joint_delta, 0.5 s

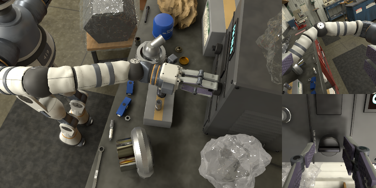R joints 126 10 46 60 26 38 24, 729 -130 228, 100 -4 0, 0 0 100, 52. L joints 146 59 73 98 4 -68 97, 284 93 337, -19 -96 -22, -90 26 -36, 120. Torso joints 442. Camera 622 -532 848, -12 47 -87, 97 23 -1

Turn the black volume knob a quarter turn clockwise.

R485489499457504473492500 L499500500499500499499500
